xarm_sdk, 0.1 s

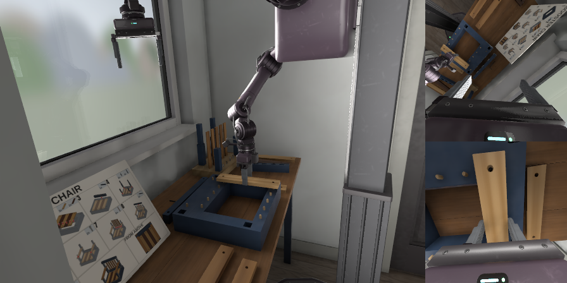R 303 -51 100, 0 0 -100, 15 -99 1, 50. L 504 240 575, 0 0 -100, 68 73 0, 110. Base. Camera -117 788 546, 54 -79 -29, -83 -55 -7
right.set_servo_cartesian([302.7, -50.8, 99.8, 179.7, -0.1, 8.7])
right.set_gripper_position(389)
left.set_servo_cartesian([504.0, 240.4, 574.7, -179.7, 0.0, 136.8])
left.set_gripper_position(850)
base.move(0.0, 0.0, 0.0)

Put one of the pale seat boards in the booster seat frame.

right.set_servo_cartesian([301.9, -51.7, 96.2, 179.8, -0.5, 8.7])
right.set_gripper_position(313)
base.move(0.1, 0.1, 0.0)
